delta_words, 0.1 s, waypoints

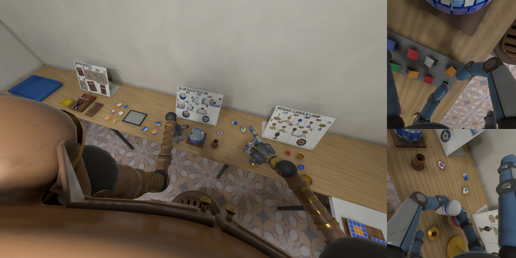R 380 787 370, -15 66 73, 98 0 20, 26, tips 0 -22 178, 127 0 173, 0 24 179, -116 0 177. L -154 989 545, 0 100 0, 80 0 -60, 30, tips 0 24 163, 146 0 157, 0 -25 163, -141 0 162. Base. Head 18 57. Camera 1040, 0 84 54, 100 0 0

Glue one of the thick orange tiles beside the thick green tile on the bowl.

R right 1 up 1 tipaway 0 close 15t500509495i503500498m500486493r500500500 L down 24 tipaway 0 open 1t500500499i500500500m500500500r497500497 B500500500 E495501
